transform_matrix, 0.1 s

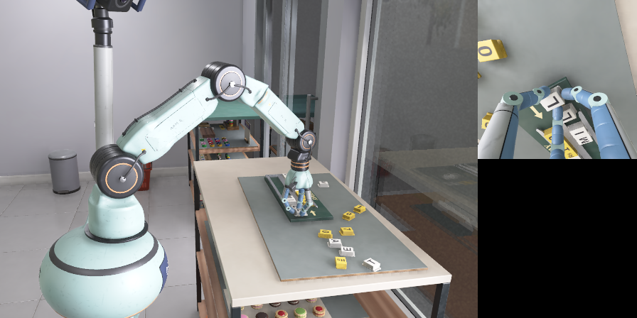R 560 172 52, 0 0 -100, -45 89 0, 25, tips 0 -22 147, 14 8 145, -20 13 147. Base. Camera 102 -1073 658, 19 93 -31, 98 -20 1
matrix: -0.891 -0.453 0.001 0.560 -0.453 0.891 0.002 0.172 -0.002 0.001 -1.000 0.052; gripper: 0.025; thumb: 0.000 -0.022 0.147; index: 0.014 0.008 0.145; middle: -0.020 0.013 0.147
base: 0.000 0.000 0.000

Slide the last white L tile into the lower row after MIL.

matrix: -0.894 -0.448 0.001 0.559 -0.448 0.894 0.002 0.175 -0.002 0.001 -1.000 0.043; gripper: 0.010; thumb: 0.000 -0.016 0.145; index: 0.014 0.009 0.145; middle: -0.015 0.005 0.144
